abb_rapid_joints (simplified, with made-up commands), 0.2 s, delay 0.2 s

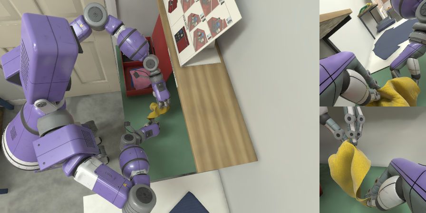R joints -51 119 35 138 -14 -59 157, 450 -152 104, 36 52 -78, 92 -36 18, 0, tips 13 42 124, 22 47 125, 6 49 125, -13 47 121. L joints 136 18 -120 89 -18 27 115, 502 -115 211, 1 -28 -96, -4 96 -28, 0, tips 16 -40 125, 22 -53 126, 1 -51 125, -13 -47 122. Torso joints 422. Base. Camera 259 -389 1113, 24 28 -93, 89 -43 11
T_ROB_R: MoveAbsJ [-50.7,119.1,34.5,138.5,-13.6,-59.2,156.6], v10, fine, tool0;
T_ROB_R: g_MoveTo 0.0;
T_ROB_R: Set_thumb [13.3,42.3,124.5];
T_ROB_R: Set_index [21.7,47.1,124.6];
T_ROB_R: Set_middle [6.4,49.4,125.3];
T_ROB_R: Set_ring [-12.8,47.3,121.4];
T_ROB_L: MoveAbsJ [136.0,17.8,-120.4,88.6,-18.2,26.8,115.4], v10, fine, tool0;
T_ROB_L: g_MoveTo 0.0;
T_ROB_L: Set_thumb [15.7,-40.2,124.7];
T_ROB_L: Set_index [22.2,-52.8,126.4];
T_ROB_L: Set_middle [1.4,-50.5,125.3];
T_ROB_L: Set_ring [-12.9,-46.5,121.6];
Set_torso [421.9];
Set_base [0.0,0.0,0.0];

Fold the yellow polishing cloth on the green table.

T_ROB_R: MoveAbsJ [-35.5,110.8,28.3,141.4,-2.3,-49.0,144.6], v400, fine, tool0;
T_ROB_R: Set_thumb [20.9,82.7,100.6];
T_ROB_R: Set_index [17.3,24.3,112.0];
T_ROB_R: Set_middle [4.8,37.5,118.6];
T_ROB_R: Set_ring [-12.8,47.2,121.4];
T_ROB_L: MoveAbsJ [136.1,19.0,-121.4,91.0,-18.6,24.8,115.3], v50, fine, tool0;
T_ROB_L: Set_thumb [21.0,-81.1,100.6];
T_ROB_L: Set_index [18.5,-25.4,113.0];
T_ROB_L: Set_middle [5.5,-38.1,118.4];
T_ROB_L: Set_ring [-12.8,-47.2,121.5];
Set_base [0.0,-0.2,0.0];
